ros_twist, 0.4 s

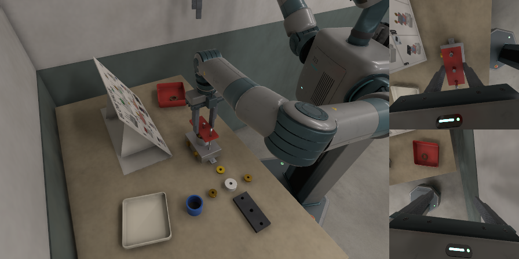R 522 -501 346, 0 0 -100, 0 -100 0, 128. L 574 64 120, 0 0 -100, -94 -34 0, 56. Base. Camera 705 638 694, -12 -70 -71, -99 15 2

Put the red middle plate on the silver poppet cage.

right_twist: {linear: {x: 0.000, y: 0.000, z: 0.000}, angular: {x: 0.00, y: 0.00, z: 0.00}}
right_gripper: {position: 0.128}
left_twist: {linear: {x: 0.001, y: -0.002, z: -0.027}, angular: {x: 0.00, y: 0.00, z: 0.00}}
left_gripper: {position: 0.046}
cmd_vel: {linear: {x: 0.000, y: 0.000}, angular: {z: 0.000}}
